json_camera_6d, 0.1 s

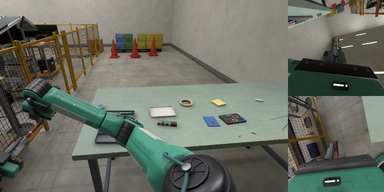R -463 112 691, -40 62 68, 91 39 18, 15. L -474 179 598, 6 -54 84, -89 -41 -20, 14. Camera 598, 0 -89 -46
{"right": {"position": [-0.463, 0.112, 0.691], "rotation": [0.150, -0.685, 0.713, 0.905, 0.385, 0.180], "gripper": 0.015}, "left": {"position": [-0.474, 0.179, 0.598], "rotation": [-0.452, 0.737, 0.503, -0.890, -0.412, -0.195], "gripper": 0.014}}

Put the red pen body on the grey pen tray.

{"right": {"position": [-0.464, 0.112, 0.690], "rotation": [0.153, -0.683, 0.714, 0.905, 0.388, 0.177], "gripper": 0.000}, "left": {"position": [-0.473, 0.179, 0.598], "rotation": [-0.812, 0.461, 0.357, -0.580, -0.705, -0.408], "gripper": 0.009}}
